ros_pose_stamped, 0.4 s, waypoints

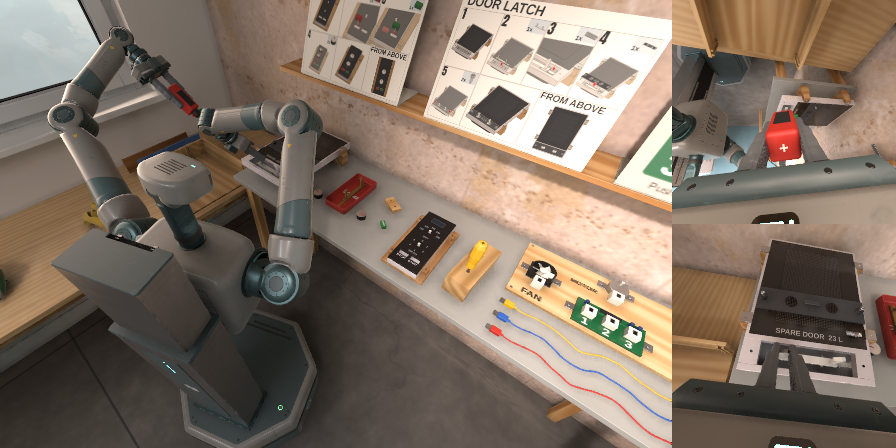R 566 113 953, 54 -21 -81, -36 -93 1, 17. L 567 396 1134, -1 -70 -71, 100 -2 0, 42. Base. Camera -307 -513 1654, 65 23 -72, 33 -94 0
right_pose: {position: {x: 0.5661, y: 0.1132, z: 0.9527}, orientation: {x: 0.936, y: -0.174, z: 0.300, w: 0.059}}
right_gripper: {position: 0.0169}
left_pose: {position: {x: 0.5673, y: 0.3962, z: 1.1344}, orientation: {x: 0.660, y: 0.647, z: -0.271, w: 0.268}}
left_gripper: {position: 0.0417}
base: {forward: 0.0000, left: 0.0000, turn_left: 0.000}

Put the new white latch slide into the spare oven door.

right_pose: {position: {x: 0.5667, y: 0.1135, z: 0.9527}, orientation: {x: 0.937, y: -0.173, z: 0.298, w: 0.059}}
right_gripper: {position: 0.0419}
left_pose: {position: {x: 0.5673, y: 0.3964, z: 1.1351}, orientation: {x: 0.660, y: 0.647, z: -0.272, w: 0.268}}
left_gripper: {position: 0.0318}
base: {forward: 0.0000, left: -0.0001, turn_left: 0.000}
